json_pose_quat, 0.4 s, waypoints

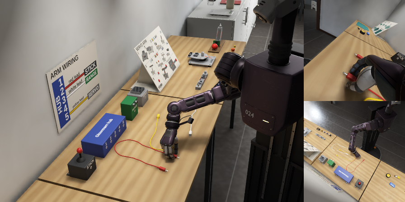R 145 -379 14, -7 20 -98, 95 30 0, 25, tips 12 20 105, 20 58 105, 5 58 105, -9 34 56, -18 33 50. Base. Camera 971 540 1003, -53 -68 -50, -78 63 -4
{"arm": {"position": [0.145, -0.379, 0.014], "rotation": [0.088, -0.588, -0.802, -0.062], "gripper": 0.025, "thumb": [0.012, 0.020, 0.105], "index": [0.020, 0.058, 0.105], "middle": [0.005, 0.058, 0.105], "ring": [-0.009, 0.034, 0.056], "little": [-0.018, 0.033, 0.050]}, "base": [0.000, 0.000, 0.000]}

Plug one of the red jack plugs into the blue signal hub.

{"arm": {"position": [0.145, -0.379, 0.012], "rotation": [0.084, -0.584, -0.805, -0.064], "gripper": 0.014, "thumb": [0.012, 0.027, 0.105], "index": [0.020, 0.053, 0.105], "middle": [0.005, 0.052, 0.105], "ring": [-0.009, 0.034, 0.055], "little": [-0.018, 0.033, 0.049]}, "base": [0.000, 0.000, 0.001]}
